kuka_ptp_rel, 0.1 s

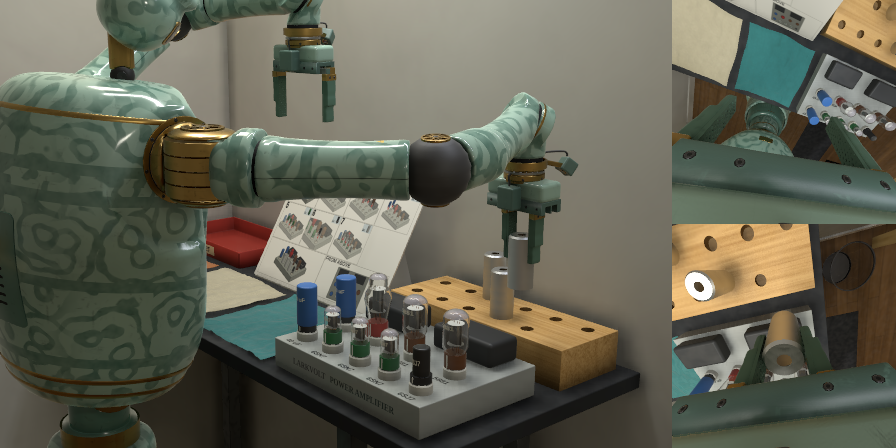R joints 98 53 -83 76 127 -117 62, 558 -390 222, 2 0 -100, 0 -100 0, 39. L joints 135 15 -99 85 164 -116 116, 443 34 414, 0 0 -100, 14 -99 0, 110. Torso joints 318. Base. Camera -570 -1339 624, 60 76 -24, 78 -62 0

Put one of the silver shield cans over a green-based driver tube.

R: PTP_REL {A1 1.22, A2 1.92, A3 -0.57, A4 4.92, A5 1.60, A6 -0.74, A7 3.53}
R: GRIP(30.7)
